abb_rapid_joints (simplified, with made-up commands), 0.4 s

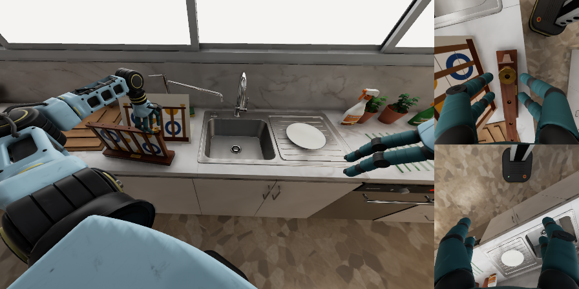R joints -37 136 67 110 -50 94 150, 380 -157 1403, 0 0 -100, 0 100 0, 112, tips 19 -66 131, 19 66 131, -19 66 131, -19 -66 131. L joints -15 87 14 85 87 -88 11, 396 571 1172, 0 -1 -100, -96 -29 0, 42, tips 18 28 131, 19 -29 132, -19 -28 131, -19 28 131. Torso joints 932. Base. Head 32 49. Camera 120 43 1630, 56 34 -75, 52 -85 0
T_ROB_R: MoveAbsJ [-36.8,135.7,67.4,110.5,-50.3,93.8,149.8], v10, fine, tool0;
T_ROB_R: g_MoveTo 111.7;
T_ROB_R: Set_thumb [18.6,-65.9,131.2];
T_ROB_R: Set_index [18.6,65.7,131.2];
T_ROB_R: Set_middle [-18.6,65.7,131.2];
T_ROB_R: Set_ring [-18.6,-65.7,131.2];
T_ROB_L: MoveAbsJ [-15.0,86.6,13.7,84.6,87.2,-88.2,10.9], v10, fine, tool0;
T_ROB_L: g_MoveTo 41.5;
T_ROB_L: Set_thumb [18.4,28.4,131.2];
T_ROB_L: Set_index [18.6,-29.4,131.5];
T_ROB_L: Set_middle [-18.6,-28.3,131.0];
T_ROB_L: Set_ring [-18.6,28.2,130.7];
Set_torso [932.2];
Set_base [0.0,0.0,0.0];
Set_head [31.5,48.7];

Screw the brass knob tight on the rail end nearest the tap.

T_ROB_R: MoveAbsJ [-36.9,135.6,67.3,110.6,-50.4,93.7,149.9], v10, fine, tool0;
T_ROB_L: MoveAbsJ [-16.5,76.1,24.0,91.0,76.9,-96.8,74.3], v150, fine, tool0;
T_ROB_L: g_MoveTo 41.6;
T_ROB_L: Set_thumb [18.4,28.3,131.2];
T_ROB_L: Set_index [18.6,-29.1,131.5];
T_ROB_L: Set_middle [-18.6,-28.1,131.4];
T_ROB_L: Set_ring [-18.6,27.9,130.8];
Set_torso [933.1];
